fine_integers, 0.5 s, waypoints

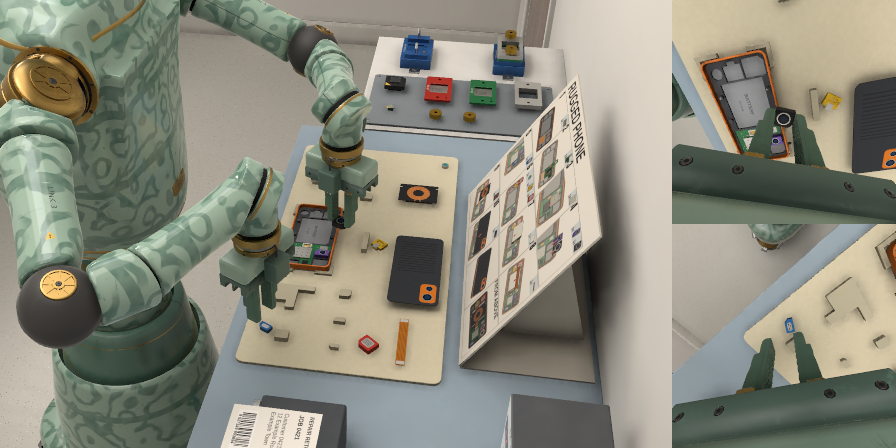R 362 -273 61, 0 1 -100, 43 90 0, 24. L 443 -36 57, 0 1 -100, 91 -41 -1, 22. Base. Camera 612 -1141 924, -12 77 -62, 99 16 0
36157,-27281,6054,-6979,-30582,-86,2400,44316,-3628,5694,-26281,-17014,-83,2216,0,0,0

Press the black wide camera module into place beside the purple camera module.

36174,-27271,6115,-6955,-30581,-54,2400,41800,-10603,4320,-22221,-22169,44,1825,1,-12,-2
